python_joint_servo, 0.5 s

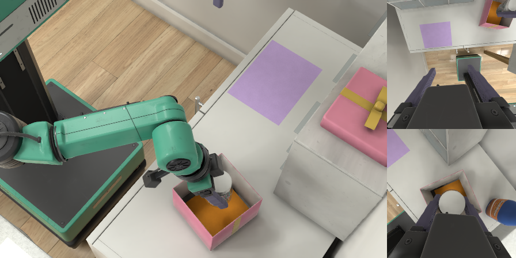R joints 79 12 -74 64 73 -75 3, 630 -6 121, 26 27 -93, 72 -70 0, 55. L joints -26 139 48 89 133 -99 34, 453 258 351, 0 0 -100, 0 -100 0, 80. Torso joints 681. Camera 824 -370 1150, -27 38 -89, 80 61 1
right.servo_j([1.381, 0.215, -1.285, 1.109, 1.273, -1.316, 0.051])
right.gripper.move(0.055)
left.servo_j([-0.450, 2.427, 0.837, 1.552, 2.326, -1.730, 0.590])
left.gripper.move(0.080)
torso.move(0.681)

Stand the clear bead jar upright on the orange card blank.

right.servo_j([1.272, 0.198, -1.321, 1.058, 1.210, -1.196, 0.028])
right.gripper.move(0.040)
left.servo_j([-0.449, 2.426, 0.837, 1.554, 2.326, -1.730, 0.590])
